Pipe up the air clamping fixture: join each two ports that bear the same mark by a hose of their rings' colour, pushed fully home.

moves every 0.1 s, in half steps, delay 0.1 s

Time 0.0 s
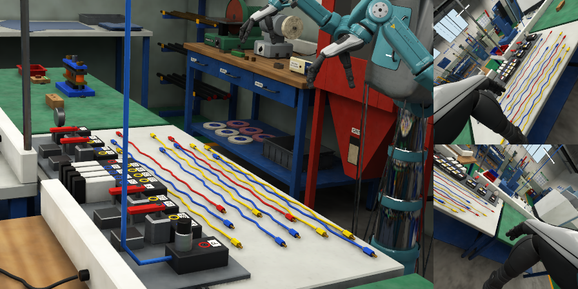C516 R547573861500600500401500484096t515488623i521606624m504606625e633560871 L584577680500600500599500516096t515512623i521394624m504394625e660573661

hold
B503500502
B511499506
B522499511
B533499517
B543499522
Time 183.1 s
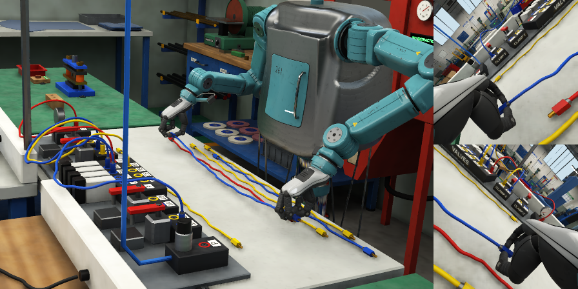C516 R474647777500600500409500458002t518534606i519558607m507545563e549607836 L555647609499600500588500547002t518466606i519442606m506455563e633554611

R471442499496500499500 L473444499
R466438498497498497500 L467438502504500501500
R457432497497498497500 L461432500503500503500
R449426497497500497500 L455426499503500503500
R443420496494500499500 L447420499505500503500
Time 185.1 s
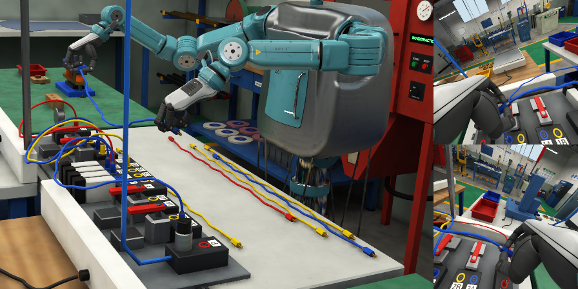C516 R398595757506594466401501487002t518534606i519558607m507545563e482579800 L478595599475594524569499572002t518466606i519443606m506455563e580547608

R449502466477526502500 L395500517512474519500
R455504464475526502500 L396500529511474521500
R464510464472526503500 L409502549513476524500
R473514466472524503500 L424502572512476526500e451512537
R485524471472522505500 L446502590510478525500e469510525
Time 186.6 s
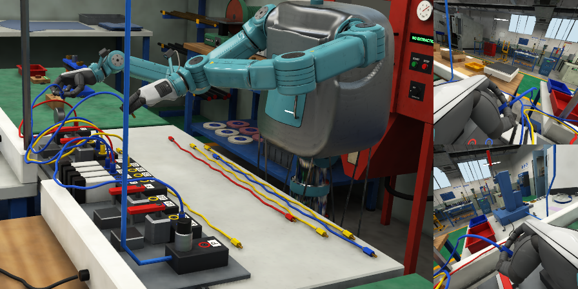C516 R390611740477555419404500528002t518534606i519557607m507545563e494599791 L448599660422558525532503595002t518466606i519443606m506455563e551564629

R528538505489496503500 L514594541498500524500e531630547
R523534506489494501500 L508598518496500524500e541618552
R523536506491492502500 L500598506495502521500e542604556
R525542506491490502500 L488588497496502517500e533582558
R529546507489488501500 L473574483497502514500e516556560
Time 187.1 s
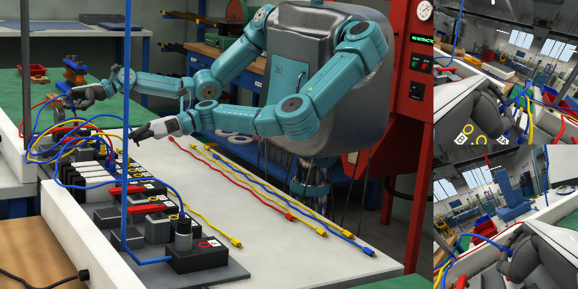C516 R397621741479545413403500524002t518534606i519557607m507545563e501606796 L450621670412541524530510595002t518466606i519443606m506455563e558595641

R529546509489488501500 L463552474498500510500e499532553
R525544508491490502500 L458532469e483508541
R521536505491492502500 L462516472e477496527
R516524504494494500500 L470506478e481492520
R510514502 L483504487e490498514
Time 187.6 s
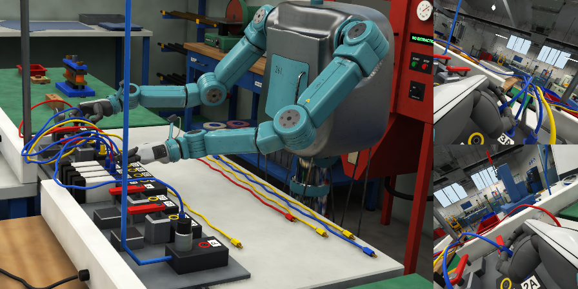C516 R404632743486537408401500515002t518534606i519557607m507545563e505609798 L441633664409535524530514594002t518466606i519443606m506455563e557602653

R504506501 L491500494e497500512
Le500502506
hold
hold
hold
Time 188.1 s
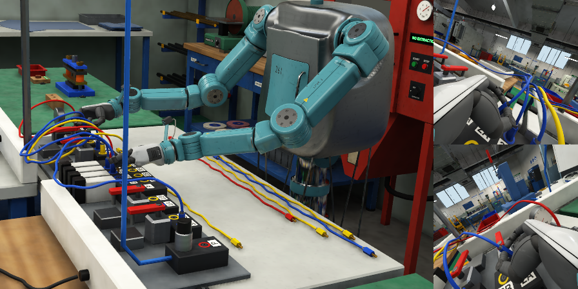C516 R406634744487536408401500514002t518534606i519557607m507545563e506610798 L439634662409535524530514594002t518466606i519443606m506455563e556602656

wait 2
Le503506505
Le508516517
L500502502500502500500e512522526
L500500502e513522530
Le511520532
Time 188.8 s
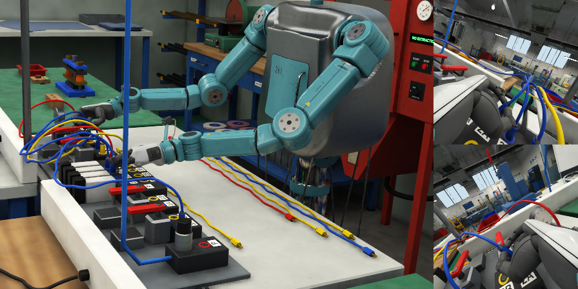C516 R406634743487536408401500514002t518534606i519557607m507545563e506610798 L439634662409535524530514594002t518466606i519443606m506455563e557605659

Le510518533
Le508516533
hold
hold
hold
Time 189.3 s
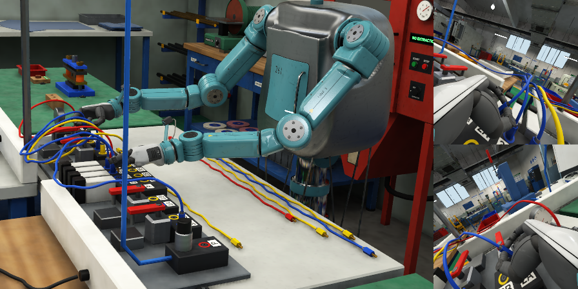C516 R406634743487536408401500514002t518534606i519557607m507545563e506610798 L439634662410535524530514594002t518466606i519443606m506455563e560609666

R502508500
R504516501500500502500 L500500500
R503522503 L502508500
R503522503 L503516503
R501516502 L501520502
R500514502 L502516500e493494494
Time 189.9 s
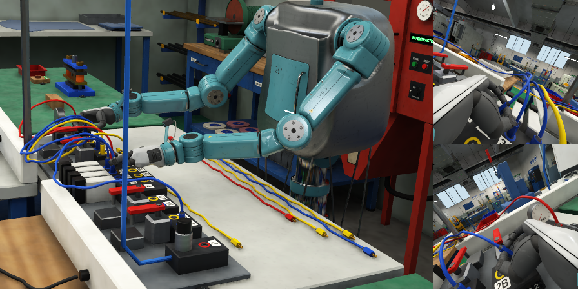C516 R406637744487536408401500514002t518534606i519557607m507545563e507610796 L439635662409535524530514594002t518466606i519443606m506455563e560609666

R500514502 L502514499e496494491
R500514502 L503514497
L502510499
R501506502
hold
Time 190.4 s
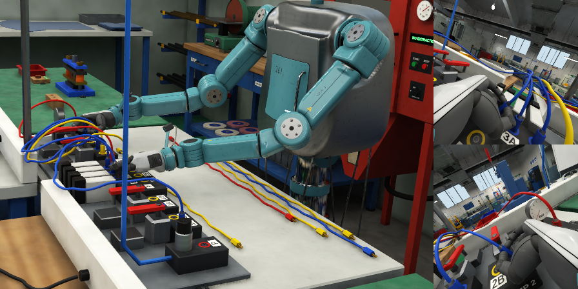C516 R406640744487536407401499514002t518534606i519557607m507545563e506610795 L439638662409535524530514594002t518466606i519442606m506455563e559608666

hold
Rt500509496i501493497 Lt501493497i501507497
Rt500507497i501494498 L502506499t501494498i501506498
R500504506t500506497i501495498 L505504495499500498500t501495498i501505498
R499502510502500499500i501496498 L508502494499500496500t500496498i501504498
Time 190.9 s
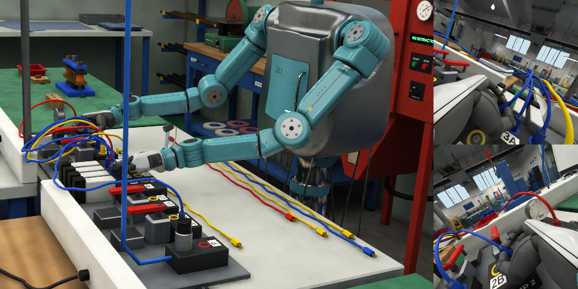C516 R406640744487536408401499514003t518534606i518557607m507545563e506610795 L439639662409535524531514594003t518466607i519443607m506455563e559608666

R501502513504500499500t500505497i501496498 L510502492499498496500i501503499
R501502513504500499500 L513502491499498496500t499496498i500503499
R500502515t499504498i500496499 L513502489t499497498
R499502514502500499500 L513502491499500498500
L508504494
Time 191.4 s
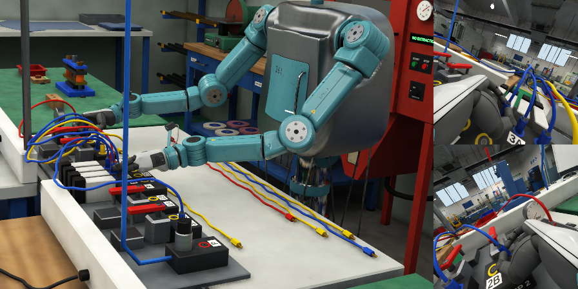C516 R406640747487538408401499514003t518534606i518558608m507545563e506610797 L442638660410538523530514594003t519467607i519442607m506455563e562609664

L503504497500500498500
R501502502t500503498i501496497m500500501 Lm500500501
hold
hold
Rt499503499
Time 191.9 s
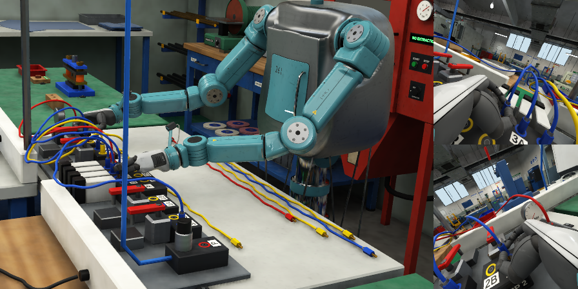C516 R406640748487539409401500514003t518534606i518559608m507545564e506610797 L442638660411539523531514594003t519467606i519442607m506455564e562610663

hold
hold
hold
hold
hold
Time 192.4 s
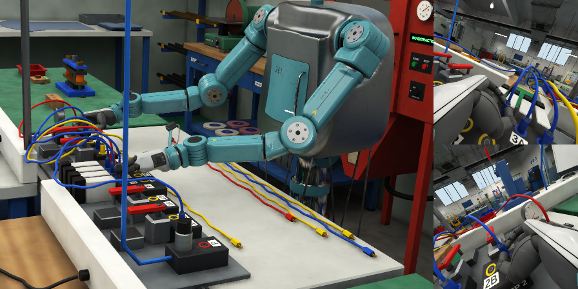C516 R406640748487539409401500514003t518534606i518558608m507545564e506610797 L442638660411539523531514594003t519467606i519442607m506455564e562610663

Rt500505498i501494497m500499501 Lt499496498i501504498m500500501
R501504502t500511495i502489494m500499502 L500504500t500490495i502509495m500501502
R501506502t501516491i503484490m500500501 L500508500t500484492i503514492m500500501
R501510502t501518490i503483489m500500499 L500512500t501483490i503514491m500500499
R502514500i503483489 L500514500t501482490i503515491
R502516500t501518489m500500498 L500518502
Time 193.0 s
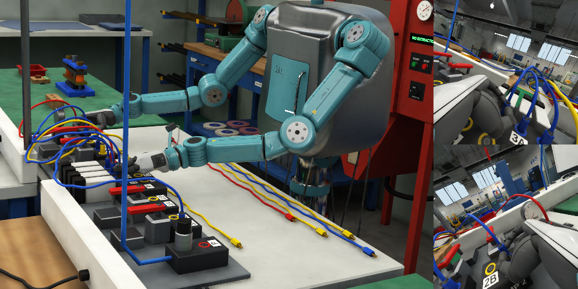C516 R406641748487538409401499514002t518534607i520558608m507544564e506610797 L442639660411538523531514594001t520466606i519443606m506455564e562610663

R501518502 L501518502t499483491
R501518502 L501518502t499484491m500499499
hold
hold
hold
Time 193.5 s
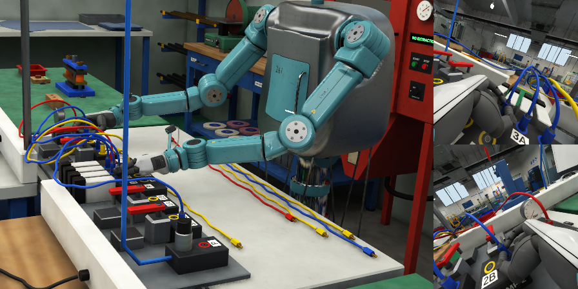C516 R406642748487538409401499514002t519534607i520558608m507545563e506609796 L442640660411538523531514594001t520465606i519443607m506455563e561609664

R502506500t500513493i501488493 L500506500t499489494i503512493
R500500500502500499500t500504498i500496498 L500498498t500497498i501504498
R500494498513500497500t500499500i501500500 L500492498499498487500t500501500i500499500
R502488499526500496500t501498500i501501500 L500488498498496475500t500501500
R501480494530500495500t500498500i500502500 L500486502500498467500t500501500i500498500
R501478494532500496500t500497501i500503500 L500484502501498465500t501503501i500498500
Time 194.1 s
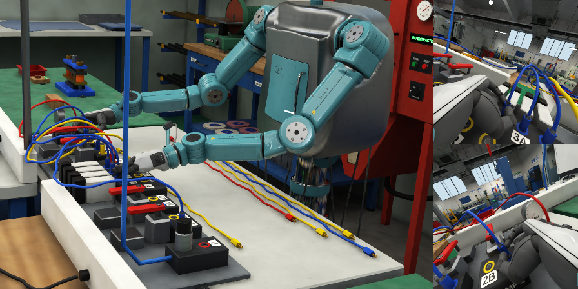C516 R406641748488547413401500514004t518533607i520559608m507545563e506609800 L442640660414547522530512594004t520466606i518441607m506455563e562609663

R501482494532500496500t500496500i500504500 L500486500499498465500t500504500i499497499
R501484496532500496500t500498500 L500488500498498467500t500503500m500500501
R501484496532500496500 L500488502498498467500t499501499i500497500m500501505
R499482498530500495500i499501500m500499505 L500488502500498469500t498500500i500498501m500500506
R499488498519500499500t499500500m500500506 L500492500499498479500t498500500m500500506
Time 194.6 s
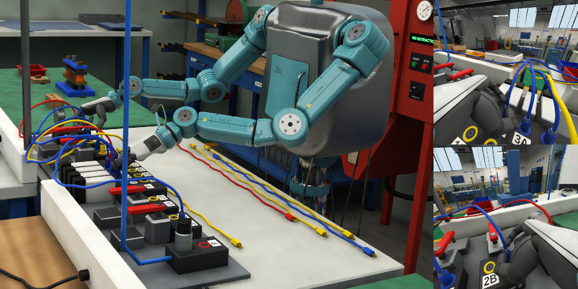C516 R407638747490570430401500514009t519529607i520563608m507545563e504607803 L443637660432571520531503595009t520470606i518437607m506455564e556604661

Ri498501500m500500506 L500498500500500492500m500500505
Rm500500506 Lt499500500m500501505
Rm500499505 Lm500501504
hold
Rm500500502
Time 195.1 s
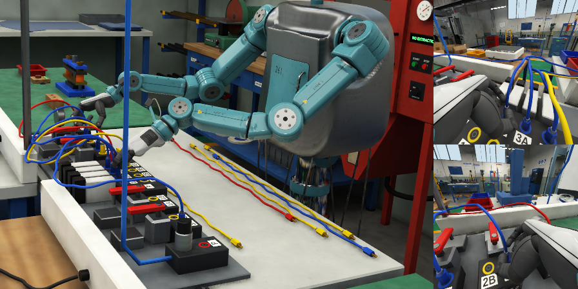C516 R407636747491576436401499514009t518530607i518564608m507543572e503606802 L443636660439577520531500595009t518470606i518436608m506456573e553601662

hold
R500502502t500506500i501495500 L499500498t500495500i500505500
R498502501 L495502497
R496502501i501494500
Ri500494500 Li501505500
Ri500495500 Lt500499500i501505500
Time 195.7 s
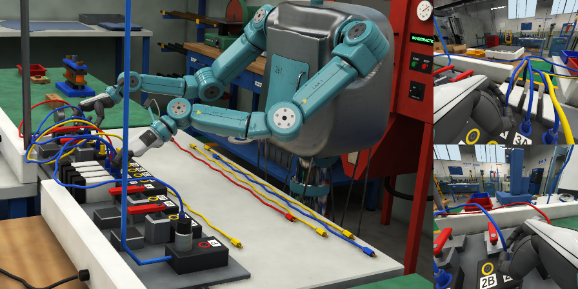C516 R406637747491576436401499514001t518535607i519559608m507543574e502606802 L443636659439576520531500595002t518466606i518440608m506456574e552601662

Rt500501499i501494499 Lt500498500i501505500
Rt500502499i501494499 Lt500498500i501505500
Rt500503499i500499499 Lt500502500i500505500
Rt500504498i501495497 Lt500493495i501508495m500500499
R501502502t502514491i503486490m500500498 Lt502483490i503515489m500500497
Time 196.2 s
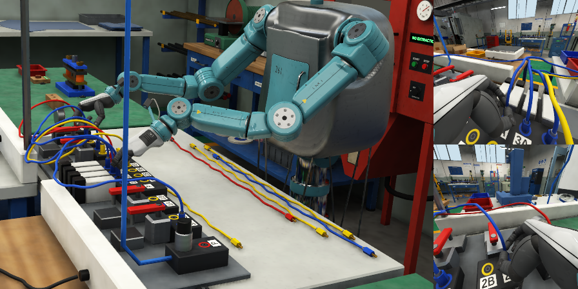C516 R406636747491576436401499514000t518536607i519555609m507543574e502606802 L443636659439576520531500595000t518466607i519446609m506456574e552601662

R500502506t503522484i505478483m500500497 L502504500t503475484i505521483
R500506508t504525482i506476480m500500497 L504506501i505521483m500500497
R499512506m500500497 L502512500t503474482i505522481m500500497
R501518504t502522485i505478483m500500497 L502520500t504473481i506524480m500500497
R501524502t502520487i505480485m500500497 L502526499t503473481m500500497
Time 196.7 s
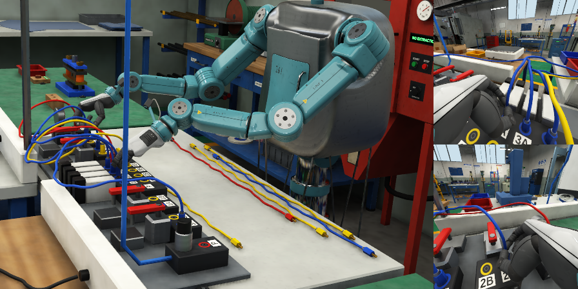C516 R406637748490576435401499514000t519537605i519553607m507544570e502606803 L443636660438576520531500595000t518465607i519446609m506456569e552601662

R501530502t502517489i504482488m500500497 L502532499m500500497
R501534502503500497500t501515491i503484490m500500497 L503532497t503475483i505523482m500500497
R502536500 L503536497m500500497
R502536500t501516492m500501499 L503538497m500500497
R504536501 L503536497t503476485i505523484m500499498e500502498
